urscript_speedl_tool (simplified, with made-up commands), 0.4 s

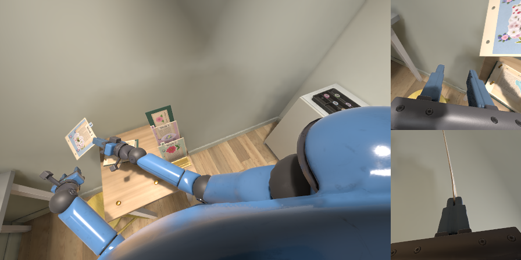R -458 592 335, -94 1 35, -24 -77 -60, 2. L -580 682 210, -57 56 60, 75 5 66, 42. Base. Camera 1620, 0 83 56, 100 0 0

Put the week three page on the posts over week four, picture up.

right: speedl(in_tool([0.103, -0.203, -0.099, 0.26, -0.38, 0.87]), a=5)
right: rq_move(255)
left: speedl(in_tool([0.000, 0.000, 0.000, 0.00, 0.00, 0.00]), a=5)
left: rq_move(142)
set_base([0.000, 0.000, 0.000])
